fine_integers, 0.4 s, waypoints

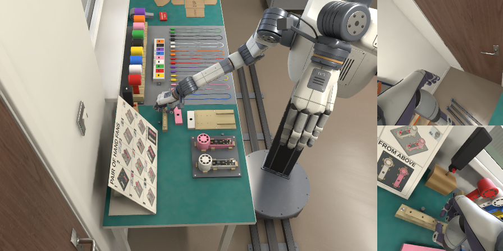R 179 -622 28, 1 -5 -100, 29 -96 5, 6, tips 17 32 106, 18 63 108, 6 43 74, -10 40 66, -21 39 59. L 597 -68 758, 0 0 -100, -100 0 0, 96, tips 15 12 123, 21 -106 124, 4 -106 125, -13 -107 122, -28 -104 102. Base. Camera 1110 -102 1342, -55 -23 -80, -41 91 2
17938,-62161,2791,30590,4561,105,610,1745,3181,10640,1804,6266,10780,599,4316,7420,-955,4011,6593,-2118,3921,5921,59739,-6820,75762,-22216,22212,-1,9600,1504,1197,12309,2111,-10565,12424,397,-10618,12530,-1256,-10691,12154,-2816,-10436,10223,0,0,0

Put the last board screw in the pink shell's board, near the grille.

17938,-62161,2391,30552,4528,53,704,1737,3203,10636,1799,6263,10772,581,4343,7375,-959,4002,6589,-2097,3918,5921,59756,-6838,75855,-22215,22213,-5,9600,1503,1197,12309,2112,-10565,12424,397,-10618,12530,-1257,-10691,12154,-2817,-10436,10223,48,-46,-1
